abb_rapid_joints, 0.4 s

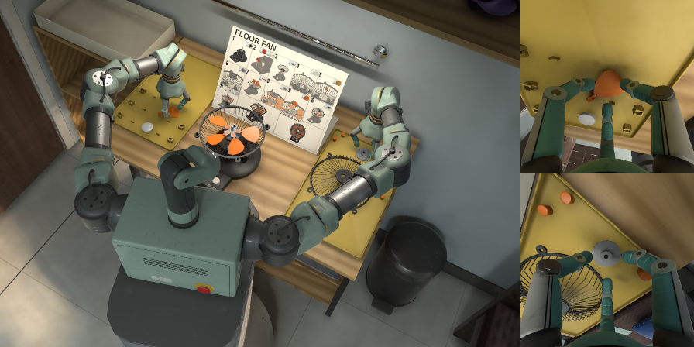R joints 95 48 -110 58 -106 93 -99, 585 -457 830, 0 0 -100, -17 -99 0, 50, tips 0 -33 147, 29 16 146, -28 16 147. L joints 95 24 -114 62 -108 93 -58, 620 236 815, -3 11 -99, 40 -91 -11, 43, tips 0 30 147, 25 -15 147, -26 -15 147. Torso joints 286. Base. Camera -461 -213 2167, 54 6 -84, 18 -98 5
T_ROB_R: MoveAbsJ [94.7,47.9,-109.9,58.5,-106.2,92.8,-99.3], vmax, fine, tool0;
T_ROB_R: g_MoveTo 49.8;
T_ROB_R: Set_thumb [0.0,-33.0,146.6];
T_ROB_R: Set_index [28.6,16.3,146.1];
T_ROB_R: Set_middle [-28.4,16.4,146.6];
T_ROB_L: MoveAbsJ [94.8,24.2,-113.9,62.4,-107.6,92.5,-58.0], vmax, fine, tool0;
T_ROB_L: g_MoveTo 43.2;
T_ROB_L: Set_thumb [0.0,29.6,147.0];
T_ROB_L: Set_index [25.4,-14.6,146.9];
T_ROB_L: Set_middle [-25.9,-15.0,146.9];
Set_torso [286.1];
Set_base [0.0,0.0,0.0];

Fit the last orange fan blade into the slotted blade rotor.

T_ROB_R: g_MoveTo 50.2;
T_ROB_R: Set_thumb [0.0,-33.6,146.9];
T_ROB_R: Set_index [28.7,16.3,146.0];
T_ROB_R: Set_middle [-29.0,16.6,146.4];
T_ROB_L: MoveAbsJ [93.7,24.4,-113.6,62.7,-107.9,90.9,-58.3], vmax, fine, tool0;
T_ROB_L: g_MoveTo 43.4;
T_ROB_L: Set_thumb [0.0,29.7,147.0];
T_ROB_L: Set_index [25.6,-14.6,146.9];
T_ROB_L: Set_middle [-26.4,-15.0,147.0];
